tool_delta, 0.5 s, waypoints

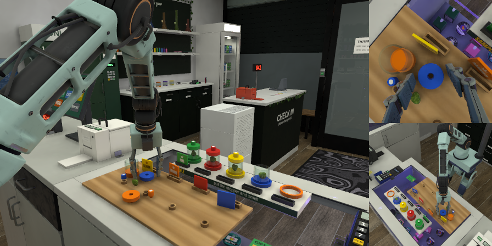R -135 383 805, -7 96 28, 97 0 24, 67. Base. Camera 420, 0 25 97, 100 1 0

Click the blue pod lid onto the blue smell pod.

R500500499500500500473 B501500500
